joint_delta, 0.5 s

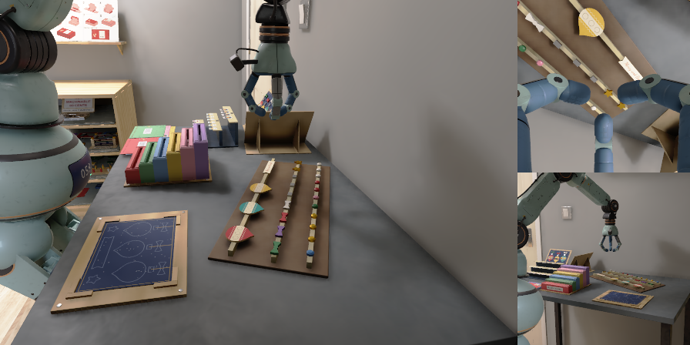R joints 20 30 84 4 58 -107, 510 -187 170, 0 0 -100, 7 100 0, 28, tips 0 -22 133, 19 11 133, -19 11 133. Torso joints 257. Base. Camera 349 -848 336, 18 90 -40, 98 -19 2

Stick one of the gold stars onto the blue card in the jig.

R448608419492471555499t500500500i500500500m500500500 B500500500
